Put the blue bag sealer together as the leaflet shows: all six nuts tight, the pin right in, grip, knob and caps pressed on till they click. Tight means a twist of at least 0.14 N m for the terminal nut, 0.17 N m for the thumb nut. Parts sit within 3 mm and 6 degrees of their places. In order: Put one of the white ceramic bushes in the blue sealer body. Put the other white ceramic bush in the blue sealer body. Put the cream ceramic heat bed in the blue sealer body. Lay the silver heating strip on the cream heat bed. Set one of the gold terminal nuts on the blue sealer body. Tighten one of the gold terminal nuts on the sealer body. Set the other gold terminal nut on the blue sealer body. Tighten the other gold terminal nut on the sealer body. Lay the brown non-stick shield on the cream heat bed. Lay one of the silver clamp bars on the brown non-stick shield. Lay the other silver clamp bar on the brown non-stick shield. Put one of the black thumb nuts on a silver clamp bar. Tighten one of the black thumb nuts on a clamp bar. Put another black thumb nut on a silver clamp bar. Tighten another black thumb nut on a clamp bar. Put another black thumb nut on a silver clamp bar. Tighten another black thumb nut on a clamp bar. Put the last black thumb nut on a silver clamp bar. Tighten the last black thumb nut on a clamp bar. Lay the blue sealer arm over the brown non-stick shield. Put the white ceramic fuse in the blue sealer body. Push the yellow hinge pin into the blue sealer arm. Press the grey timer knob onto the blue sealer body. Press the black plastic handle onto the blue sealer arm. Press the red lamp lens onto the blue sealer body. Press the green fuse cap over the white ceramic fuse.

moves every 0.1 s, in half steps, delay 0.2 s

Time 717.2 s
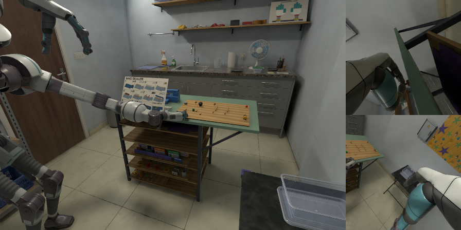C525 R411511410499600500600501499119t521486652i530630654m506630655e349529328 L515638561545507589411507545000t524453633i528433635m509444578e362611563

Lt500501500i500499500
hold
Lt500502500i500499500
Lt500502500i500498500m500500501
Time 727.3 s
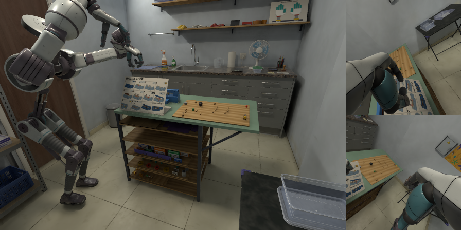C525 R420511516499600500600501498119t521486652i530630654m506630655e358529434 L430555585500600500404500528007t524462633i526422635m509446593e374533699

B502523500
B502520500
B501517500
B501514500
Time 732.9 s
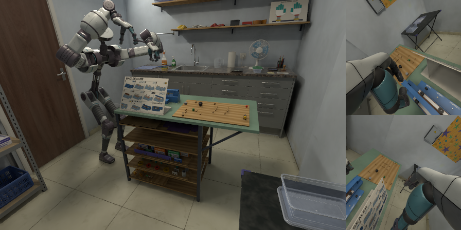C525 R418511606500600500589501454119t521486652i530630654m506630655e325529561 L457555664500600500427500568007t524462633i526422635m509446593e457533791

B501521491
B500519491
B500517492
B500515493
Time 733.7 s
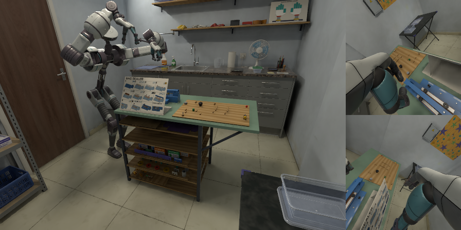C525 R419511614500600500586501449119t521486652i530630654m506630655e324529574 L461555670500600500430500572007t524462633i526422635m509446593e468533797

B500504499
hold
hold
hold
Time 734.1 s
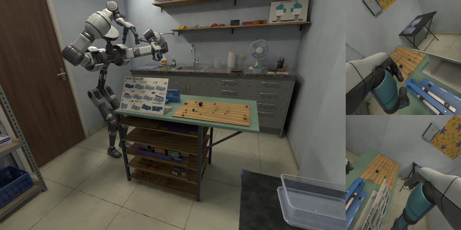C525 R419511616500600501586501449119t521486652i530630654m506630655e324529576 L462555671500600500431500572007t524462633i526422635m509446593e470533798

hold
B500501499
B499503497
B499506494
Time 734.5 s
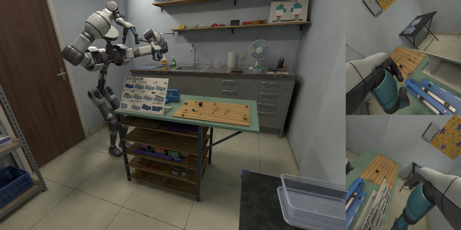C525 R419511615500600501586501449119t521486652i530630654m506630655e324529576 L462555670500600500431500572007t524462633i526422635m509446593e470533798

B498508491
B498510489
B498512487
B497515484
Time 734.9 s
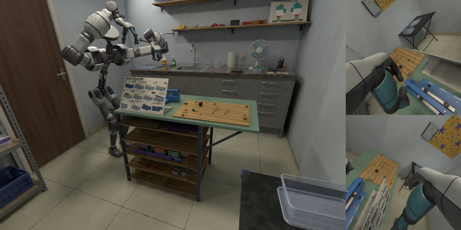C525 R418511616500600501585501447119t521486652i530630654m506630655e322529578 L462555670500600500432500573007t524462633i526422635m509446593e471533797

B497517481
B497519479
B496521477
B495522475
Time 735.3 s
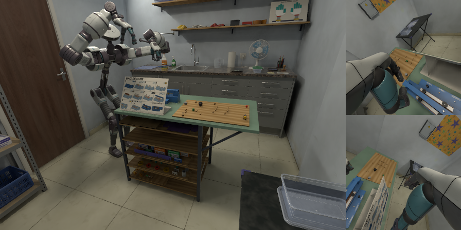C525 R414511617500600501582501443119t521486652i530630654m506630655e316529583 L460555669500600500435500576007t524462633i526422635m509446593e476533795

B495524473
B496526471
B495528469
B495530468
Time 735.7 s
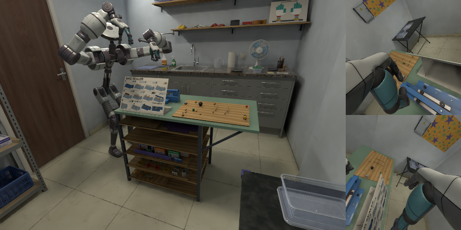C525 R408511618500600501578501437119t521486652i530630654m506630655e308529592 L457555667500600500441500581007t524462633i526422635m509446593e482533792

B494532466
B494533464
B494534462
B494535461
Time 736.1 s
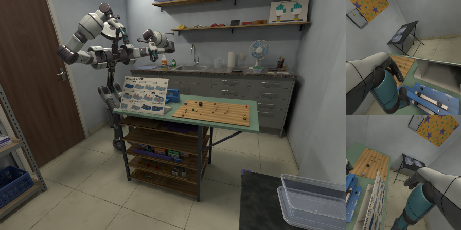C525 R400511621500600501572501430119t521486652i530630654m506630655e298529604 L454555665500600500449500586007t524462633i526422635m509446593e491533787

B494537460
B494538459
B494539458
B493539457
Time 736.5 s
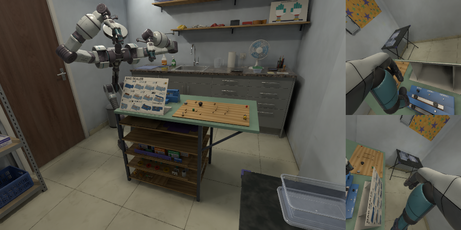C525 R390511626500600501563501422119t521486652i530630654m506630655e287529621 L449555663500600500460500591007t524462633i526422635m509446593e500533779

B493540456
B493540455
B494541455
B494541455
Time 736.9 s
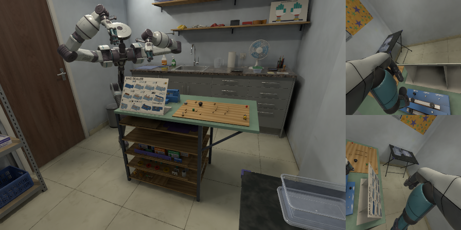C525 R381511632500600501553501415119t521486652i530630654m506630655e278529640 L444555661500600500472500596007t524462633i526422635m509446593e510533770

B493542454
B493542454
B493542454
B493541455
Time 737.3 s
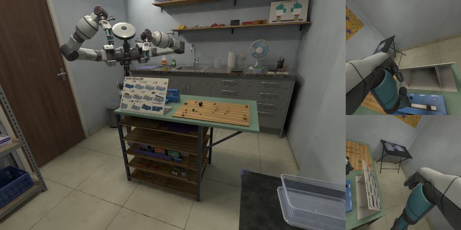C525 R372511639500600501541501409119t521486652i530630654m506630655e271529662 L439555660500600500485500599007t524462633i526422635m509446593e518533759

B493540455
B493540456
B494540456
B494539457
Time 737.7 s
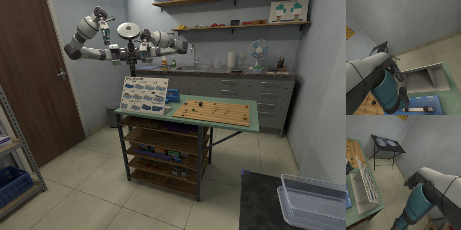C525 R364511648500600501528500404119t521486652i530630654m506630655e267529684 L433555660500600500498500600007t524462633i526422635m509446593e525533747

B493538458
B493537459
B494537460
B494535462
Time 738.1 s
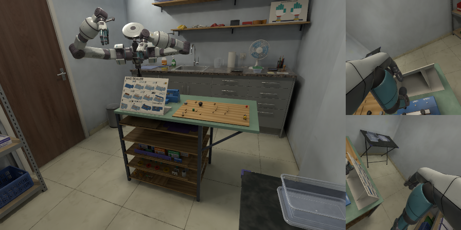C525 R358511658500600501515501401119t521486652i530630654m506630655e266529705 L427555660500600500511500599007t524462633i526422635m509446593e530533735

B494534463
B494532465
B495531466
B495529468
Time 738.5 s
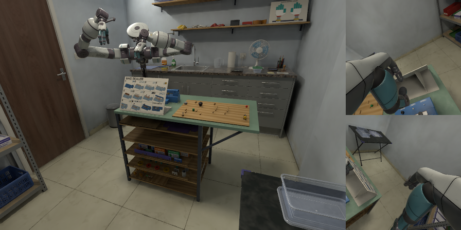C525 R353511667500600501504501400119t521486652i530630654m506630655e268529725 L423555661500600500523500597007t524462633i526422635m509446593e533533724

B495527470
B495526472
B496524474
B496522475
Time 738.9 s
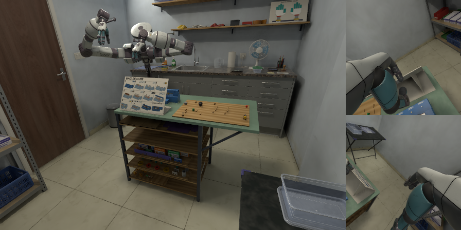C525 R350511675500600501494501400119t521486652i530630654m506630655e271529741 L419555662500600500532500595007t524462633i526422635m509446593e535533714

B496520478
B497518480
B497516483
B497513485
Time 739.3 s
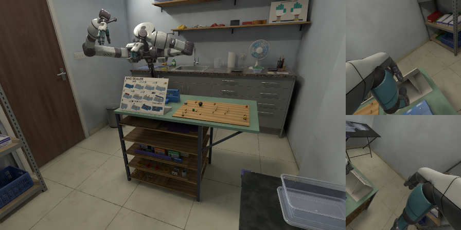C525 R348511681500600501487501401119t521486652i530630654m506630655e274529753 L416555663500600500539500592007t524462633i526422635m509446593e535533706

B498511487
B498509490
B499507492
B499505495
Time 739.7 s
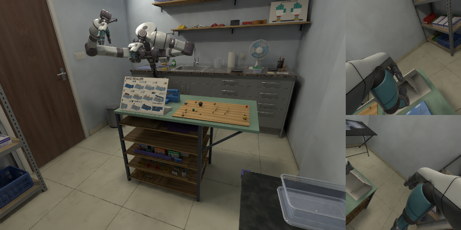C525 R348511685500600501482501402119t521486652i530630654m506630655e276529760 L414555664500600500543500590007t524462633i526422635m509446593e535533702

hold
B500501499
B500502499
B500504498
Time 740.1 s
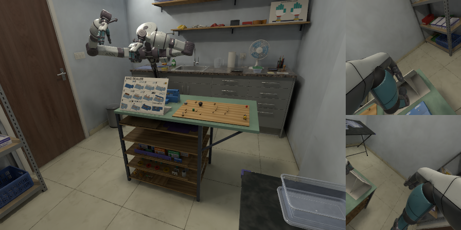C525 R347511686500600501481501402119t521486652i530630654m506630655e278529762 L413555664500600500545500590007t524462633i526422635m509446593e535533700

B499507498
B499509497
B499511496
B499513495
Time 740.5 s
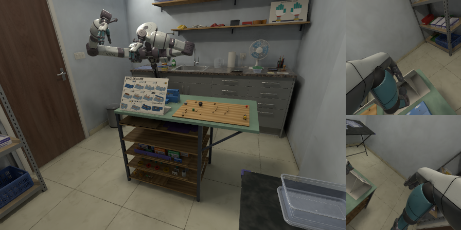C525 R347511686501600501480501402119t521486652i530630654m506630655e279529763 L414555664500600500545500589007t524462633i526422635m509446593e536533699

B499515494
B499517493
B499519493
B499520492
